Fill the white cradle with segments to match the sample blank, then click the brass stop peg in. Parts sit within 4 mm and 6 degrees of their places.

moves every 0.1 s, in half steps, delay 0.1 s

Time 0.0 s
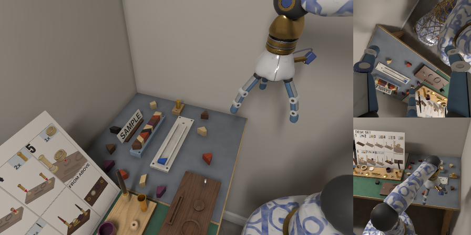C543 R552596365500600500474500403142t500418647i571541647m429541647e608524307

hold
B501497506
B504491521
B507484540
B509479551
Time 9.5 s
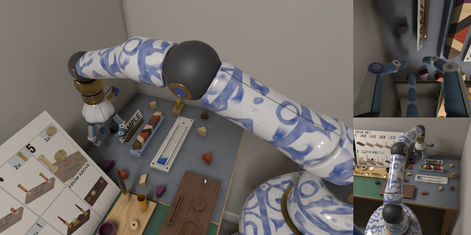C543 R439636377500600500559500420041t500478642i529517647m475514647e503550332

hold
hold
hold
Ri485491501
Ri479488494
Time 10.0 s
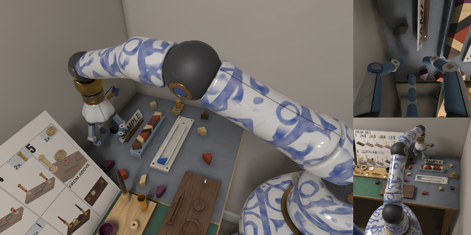C543 R439636377500600500559500420045t500472647i529517647m475514647e503550332

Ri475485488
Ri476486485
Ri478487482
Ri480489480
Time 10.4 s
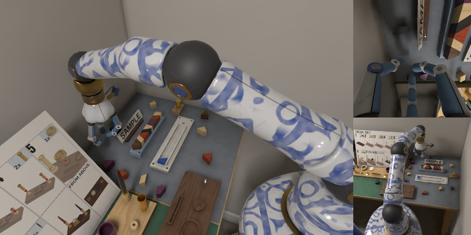C543 R439636377500600500559500420023t500472647i501500635m475514647e503550332

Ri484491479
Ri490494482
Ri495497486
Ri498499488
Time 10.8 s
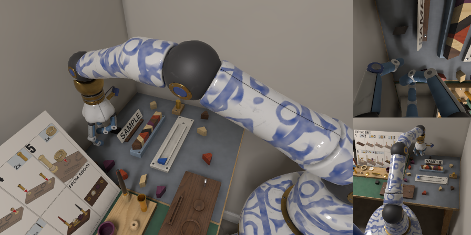C543 R439636377500600500559500420036t500472647i482490612m475514647e503550332

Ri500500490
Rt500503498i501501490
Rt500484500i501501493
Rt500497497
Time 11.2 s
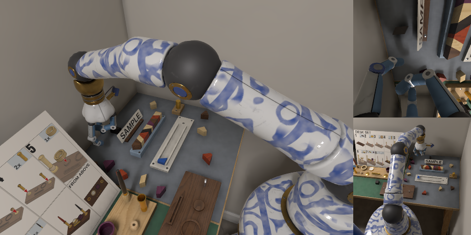C543 R439636377500600500559500420036t500472647i481489600m475514647e503550332

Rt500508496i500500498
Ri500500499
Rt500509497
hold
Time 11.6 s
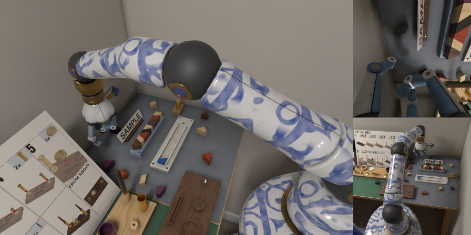C543 R439636377500600500559500420033t500477643i482490595m475514647e503550332

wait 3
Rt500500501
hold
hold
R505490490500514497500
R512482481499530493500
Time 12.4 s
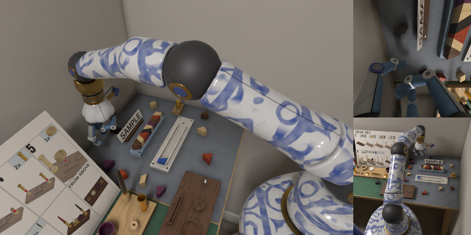C543 R439635376500600500557499418032t500478642i482490595m475514647e503550332

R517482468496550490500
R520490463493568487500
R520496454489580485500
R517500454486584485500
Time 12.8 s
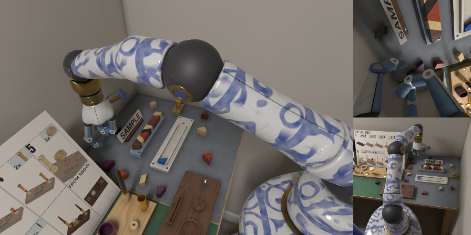C543 R443633368507600494515493401032t500478642i482490595m475514647e503548328

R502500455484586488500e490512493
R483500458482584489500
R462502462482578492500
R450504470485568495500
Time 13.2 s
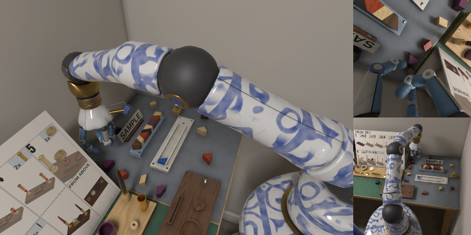C543 R440633359506597478457483412032t500478642i482490595m475514647e501552328

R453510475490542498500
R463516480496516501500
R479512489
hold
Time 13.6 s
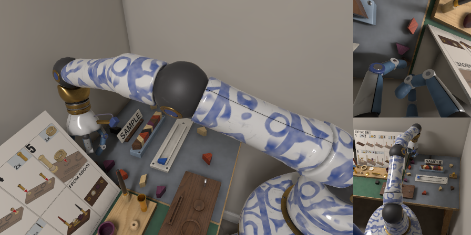C543 R432635355503596473441480422032t500478642i482490595m475514647e498559330

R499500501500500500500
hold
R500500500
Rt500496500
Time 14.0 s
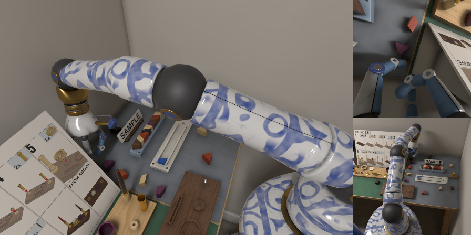C543 R432635355503596473440480422032t500478642i482490595m475514647e498559330

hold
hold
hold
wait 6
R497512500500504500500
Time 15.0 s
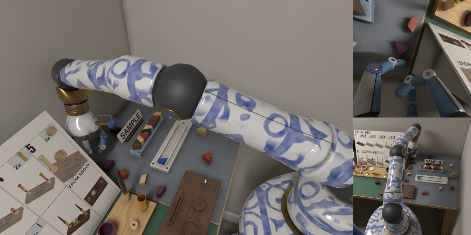C543 R432635355503596473440480422034t500474642i482490595m475514647e498559330

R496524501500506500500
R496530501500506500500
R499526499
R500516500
